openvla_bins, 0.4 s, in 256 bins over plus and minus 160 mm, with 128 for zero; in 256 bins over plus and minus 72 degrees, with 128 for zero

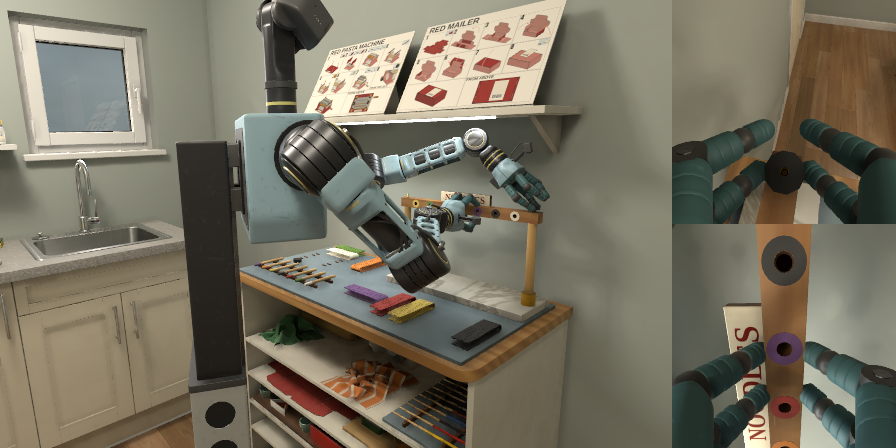R 377 -38 1255, 70 -17 69, 3 98 21, 21, tips 19 -18 131, 19 19 131, -19 19 131, -19 -18 131. L 511 -58 1124, 61 72 -32, -61 17 -77, 17, tips 19 19 129, 19 -14 127, -19 -20 130, -19 21 130. Base. Camera 1368, -2 -98 -20

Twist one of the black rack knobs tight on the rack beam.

129 128 127 128 128 128 14 128 128 128 128 128 128 128 128 128 128 128 128 129 127 129 127 112 125 27 128 140 132 128 111 134 128 110 136 128 146 136 128 128 128
